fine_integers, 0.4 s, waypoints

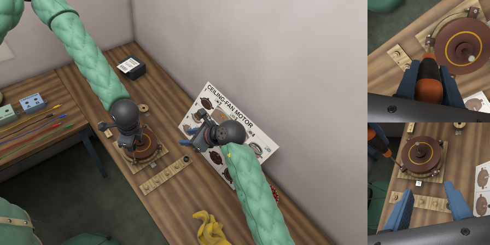R 687 59 1102, -22 62 -75, 94 35 1, 46. L 519 179 1031, 0 0 -100, 72 69 0, 29. Base. Camera 370 -219 1801, 41 40 -82, 79 -60 10
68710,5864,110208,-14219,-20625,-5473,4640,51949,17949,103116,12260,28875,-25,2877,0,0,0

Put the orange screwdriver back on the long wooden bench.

65842,13389,110164,-14229,-20635,-5460,4940,52796,18393,106005,5849,30797,-1216,1911,0,0,0
